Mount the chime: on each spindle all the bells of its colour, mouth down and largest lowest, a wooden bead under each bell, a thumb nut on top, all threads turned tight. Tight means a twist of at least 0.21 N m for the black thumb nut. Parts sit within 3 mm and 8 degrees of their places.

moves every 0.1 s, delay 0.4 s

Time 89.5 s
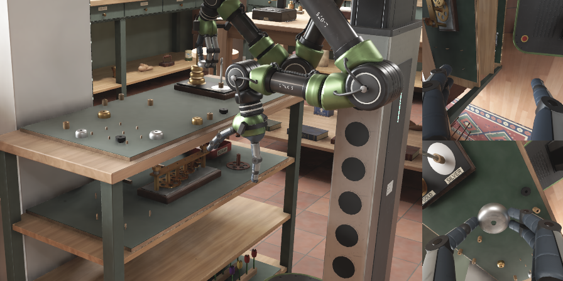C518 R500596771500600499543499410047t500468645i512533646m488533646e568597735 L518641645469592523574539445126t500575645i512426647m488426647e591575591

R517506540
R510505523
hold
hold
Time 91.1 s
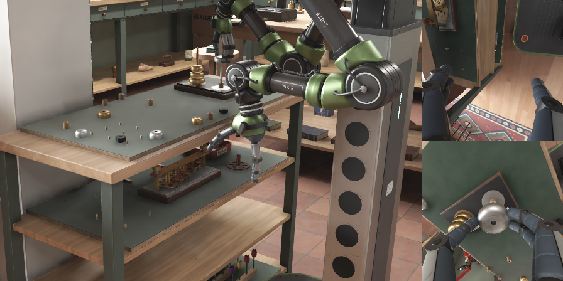C518 R511602804500600500543500410047t500468645i512533646m488533646e573597744 L518641645469592523574539445126t500575645i512426647m488426647e591575590

R500535499
R501535499
R501531499
R501525499t500505499i500495499m500496499
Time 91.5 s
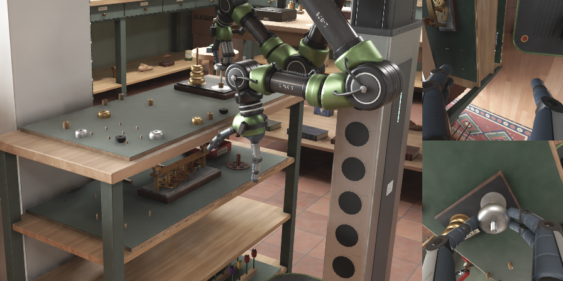C518 R511611804500600500543500410047t500468645i512533646m488533646e577598741 L518641645469592523574539445126t500575645i512426647m488426647e591575590

R500515500t500502500i500498500m500499500
R501508500t500499500i500501500m500501500
Rt500498500i500502500m500502500
Rt500497500i500503500m500503500
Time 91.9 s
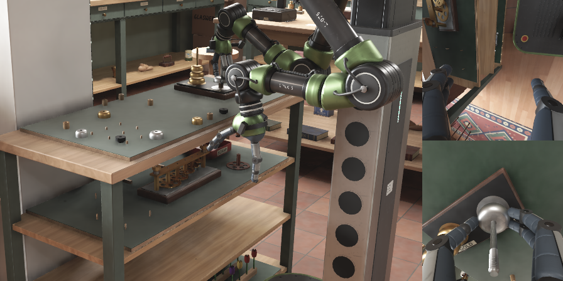C518 R511621804500600500543500410047t500468645i512533646m488533646e580600738 L518641645469592523574539445126t500575645i512426647m488426647e591575590

Rt500496500i500505500m500505500
Ri500503500m500503500
Rt500496500i500502500
Ri500501500
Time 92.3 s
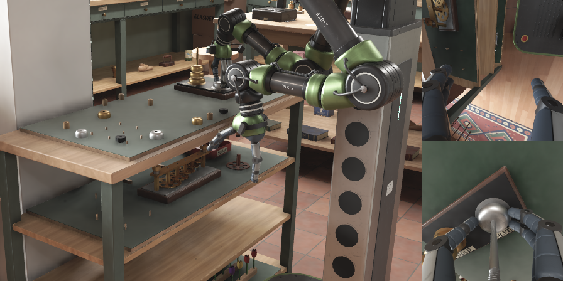C518 R511624804500600500543500410051t500466645i512534646m488535646e581600737 L518641645469592523574539445126t500575645i512426647m488426647e591575590

R499495499t500509500i500492500m500492500
R498487498t500512500i500488500m500488500
R492478495t500512500i500488500m500488500
R483472491t500511500i500488500m500488500
R469474483t500505500i500495500m500495500
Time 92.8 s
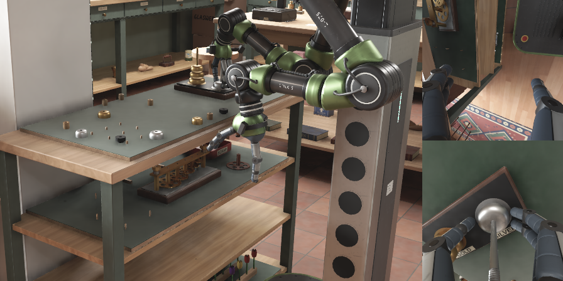C518 R511623804500600500543500410056t500463645i512536646m488537646e581600737 L518641645469592523574539445126t500575645i512426647m488426647e591575590

R454481474t500505500i500495500m500495500
R442491465t500501500i500499500m500499500
R436500459499500500500t500504499i500497499m500497499
R434506455t500501500i500499500m500499500
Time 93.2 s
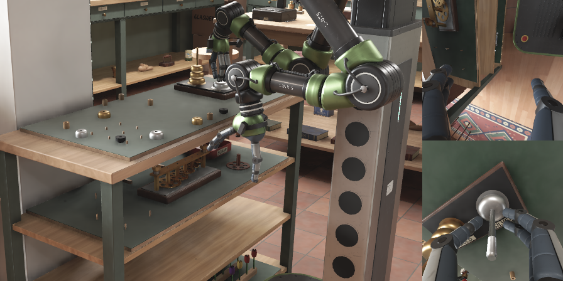C518 R507616802500600501543501410028t500478645i512522647m488523646e576599739 L518641645469592523574539445126t500575645i512426647m488426647e591575590

R434511453t500503499i500497499m500497499
R435514453t500499501i500499501m500498501
R436516453t500502500i500499500m500499500
R439516455t500499501m500500501
